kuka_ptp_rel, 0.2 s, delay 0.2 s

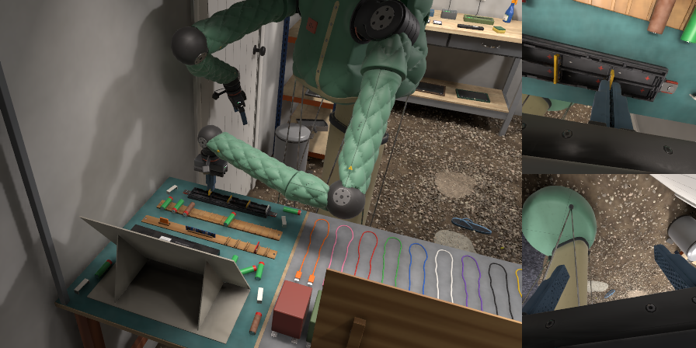R joints 83 -17 146 139 -50 -50 -121, 227 -395 86, -29 0 -96, -18 -98 5, 110. L joints 33 26 -67 108 41 -96 107, 577 -3 52, 0 -1 -100, 63 -77 1, 2. Torso joints 917. Base. Camera 1153 1151 1004, -47 -68 -57, -84 53 6

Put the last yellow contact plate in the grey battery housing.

L: GRIP(0.0)
